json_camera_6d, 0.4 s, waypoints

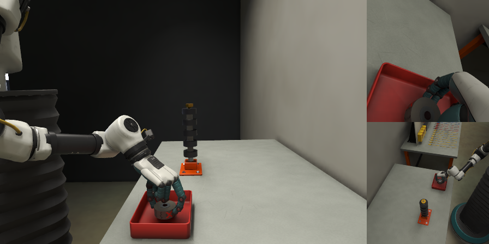R -49 220 634, 3 99 15, 92 3 -38, 52, tips 14 14 124, 24 81 125, 6 81 125, -10 43 56, -22 42 51. Base. Camera 344, -3 -99 -14
{"arm": {"position": [-0.049, 0.220, 0.634], "rotation": [0.379, -0.149, 0.913, 0.925, 0.027, -0.379], "gripper": 0.052, "thumb": [0.014, 0.014, 0.124], "index": [0.024, 0.081, 0.125], "middle": [0.006, 0.081, 0.125], "ring": [-0.010, 0.043, 0.056], "little": [-0.022, 0.042, 0.051]}, "base": [0.000, 0.000, 0.000]}

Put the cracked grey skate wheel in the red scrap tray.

{"arm": {"position": [-0.049, 0.231, 0.635], "rotation": [0.379, -0.147, 0.914, 0.925, 0.030, -0.378], "gripper": 0.054, "thumb": [0.015, 0.012, 0.124], "index": [0.024, 0.083, 0.125], "middle": [0.006, 0.083, 0.125], "ring": [-0.010, 0.043, 0.056], "little": [-0.021, 0.041, 0.052]}, "base": [0.000, 0.000, 0.000]}
